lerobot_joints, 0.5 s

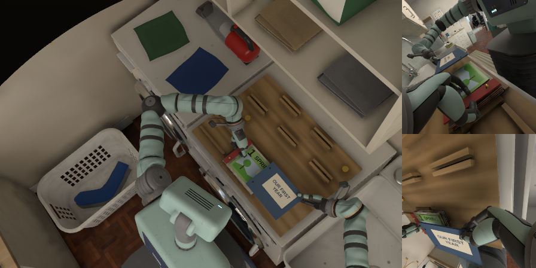R joints 89 63 -82 90 -53 83 -120, 475 -72 937, -52 85 4, 0 4 -100, 0, tips 15 33 104, 20 43 106, 5 44 105. L joints 64 74 -47 109 149 -88 -18, 424 206 898, -25 -4 -97, 3 100 -5, 9, tips 15 -24 90, 15 -54 93, 6 -37 53. Torso joints 168. Base. Camera 144 -268 2485, 13 36 -92, 78 -61 -13
{"right_j1.pos": 89.0, "right_j2.pos": 63.3, "right_j3.pos": -82.3, "right_j4.pos": 89.6, "right_j5.pos": -52.9, "right_j6.pos": 82.9, "right_j7.pos": -119.8, "right_grip.pos": 0, "right_thumb_x.pos": 14.7, "right_thumb_y.pos": 32.9, "right_thumb_z.pos": 104.2, "right_index_x.pos": 19.6, "right_index_y.pos": 43.1, "right_index_z.pos": 105.8, "right_middle_x.pos": 5.1, "right_middle_y.pos": 43.9, "right_middle_z.pos": 105.4, "left_j1.pos": 64.1, "left_j2.pos": 74.5, "left_j3.pos": -46.9, "left_j4.pos": 108.9, "left_j5.pos": 148.8, "left_j6.pos": -88.1, "left_j7.pos": -18.4, "left_grip.pos": 11, "left_thumb_x.pos": 14.7, "left_thumb_y.pos": -23.8, "left_thumb_z.pos": 90.3, "left_index_x.pos": 14.9, "left_index_y.pos": -53.8, "left_index_z.pos": 92.5, "left_middle_x.pos": 5.6, "left_middle_y.pos": -37.5, "left_middle_z.pos": 52.5, "t1.pos": 167.7, "forward.pos": 0.0, "left.pos": 0.0, "turn_left.pos": 0.0}

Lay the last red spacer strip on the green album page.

{"right_j1.pos": 89.1, "right_j2.pos": 63.2, "right_j3.pos": -82.2, "right_j4.pos": 89.6, "right_j5.pos": -52.8, "right_j6.pos": 82.9, "right_j7.pos": -119.7, "right_grip.pos": 0, "right_thumb_x.pos": 19.4, "right_thumb_y.pos": 62.3, "right_thumb_z.pos": 87.4, "right_index_x.pos": 15.3, "right_index_y.pos": 26.2, "right_index_z.pos": 97.6, "right_middle_x.pos": 4.0, "right_middle_y.pos": 34.5, "right_middle_z.pos": 99.8, "left_j1.pos": 63.8, "left_j2.pos": 74.4, "left_j3.pos": -46.9, "left_j4.pos": 108.8, "left_j5.pos": 148.5, "left_j6.pos": -88.0, "left_j7.pos": -18.7, "left_grip.pos": 22, "left_thumb_x.pos": 13.7, "left_thumb_y.pos": -18.0, "left_thumb_z.pos": 90.2, "left_index_x.pos": 13.8, "left_index_y.pos": -60.3, "left_index_z.pos": 91.3, "left_middle_x.pos": 5.7, "left_middle_y.pos": -36.5, "left_middle_z.pos": 58.5, "t1.pos": 167.7, "forward.pos": 0.1, "left.pos": 0.1, "turn_left.pos": 0.0}
